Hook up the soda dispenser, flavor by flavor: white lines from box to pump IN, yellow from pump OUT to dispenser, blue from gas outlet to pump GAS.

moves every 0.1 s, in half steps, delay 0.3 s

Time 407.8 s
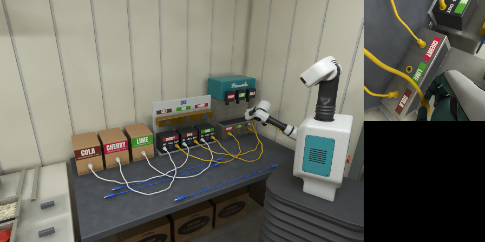C522 R627653642541550576410534526005t519533606i518559608m506545563r490543556l478542551e687651559

R492550507483462507500
R493550511483462507500
R492548513482462508500t500516491i503484490
R488548514482464508500
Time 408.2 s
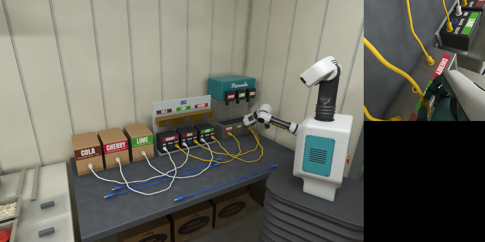C522 R623666645519561577405532499005t519533606i518559608m506545563r490543556l478542551e695645560

R483546514483464507500
R483540512487470506500
R485528511491476505500t502513493i501486491
R491514505495486504500t501508496i500490494m500500499r500501499
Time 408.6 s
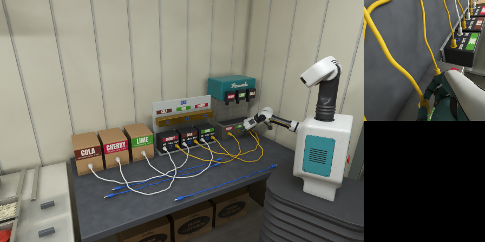C522 R621677648498570572408526471004t518533606i520559608m506545563r490543556l478542551e694643561

Rt501505498i500493496
Rt500506497
hold
Rm500500501
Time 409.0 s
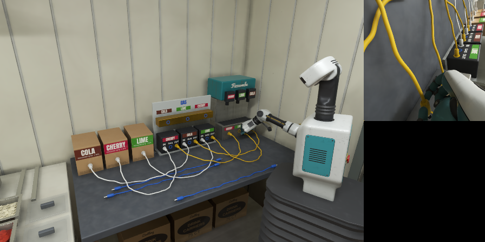C522 R617684650483574565413520455005t518533606i518560608m506545563r490543556l478542551e685646563

hold
hold
R501494496
hold
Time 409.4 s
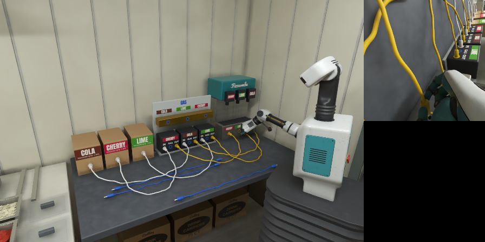C522 R617684650483574565413520454005t518533606i518560608m506545563r490543555l478542551e685646563

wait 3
R500496500
R497498503500498500500
R495498504497496499500
R495498504
